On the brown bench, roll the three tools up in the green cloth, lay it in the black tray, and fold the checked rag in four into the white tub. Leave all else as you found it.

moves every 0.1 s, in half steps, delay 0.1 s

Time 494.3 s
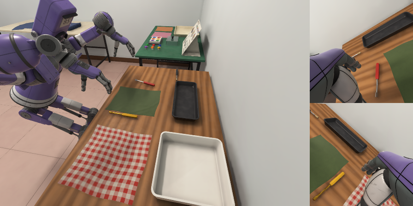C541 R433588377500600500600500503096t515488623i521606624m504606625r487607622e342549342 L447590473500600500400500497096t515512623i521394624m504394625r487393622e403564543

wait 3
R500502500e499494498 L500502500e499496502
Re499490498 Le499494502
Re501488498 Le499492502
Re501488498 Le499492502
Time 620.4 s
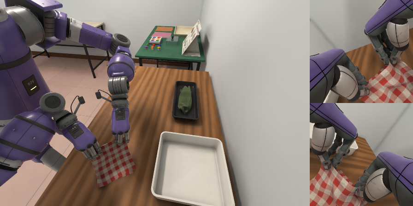C541 R446616318517598496574485434000t515541624i521552626m503550624r487547622e387590270 L464617329495598483476516596000t517464624i521451625m508451625r488453622e452561433

R581430492491468488500 L568430512486470494500
R587438499493466489500 L572438520488468495500
R591448506493466489500 L572450528490466494500
R597454513495464489500e541462484 L575458533490464494500
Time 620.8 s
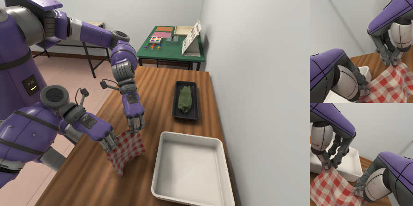C541 R464602317527596496585474455000t515541624i521552626m503550624r487547622e397582265 L480602333504596473455526585000t517464624i521451625m508451625r488453622e451559439

R597464515497464488500e536464486 L574468534490466494500
R598470510497466488500e530466490 L576472529492466492500
R602476501499468488500e526468491 L582478519492468492500
R602482493499472488500e523472492 L581486507492472492500
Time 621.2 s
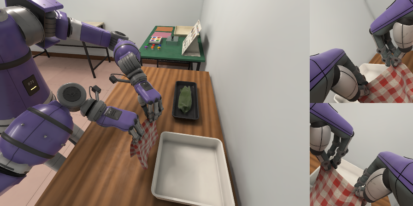C541 R486594321534594500592466479000t515541624i521552626m503550624r487547622e406575263 L497594339517594469436534569000t517464625i521451625m508451625r488453622e449560442

R599490481499476488500e519476493 L581492494493476489500
R596494473500480485500e517480495 L581494484493480489500
R590500467501484487500 L578502474493484491500
R587504462501486487500 L576504469493488489500
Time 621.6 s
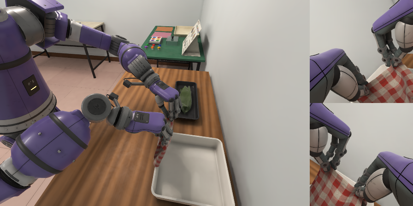C541 R507592317542591506591458494000t515541624i521552626m502550624r487547622e411569262 L515593337527591468427542555000t517464625i521451625m508451625r488453622e451563436

R588504459500486485500 L578504466493488489500
R586508460501488487500 L576508467495488489500e512504432
R585512462501488487500 L574510467495488489500
R580518466501488487500 L569518471495488489500
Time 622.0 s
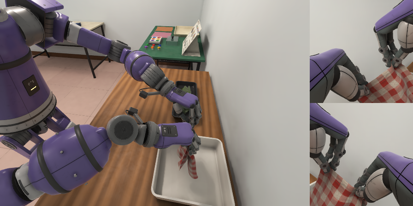C541 R527594309549587511587451503000t514541624i521551626m502550624r487547622e416566264 L533594330537587467426549546000t517464625i521451625m508451625r488453622e454564422

R573530472501488487500 L562530477492488488500
R563540479500490485500 L552540484492490488500
R544536486501494487500 L535538490495494491500
R526526491500496492500 L521528494498496492500
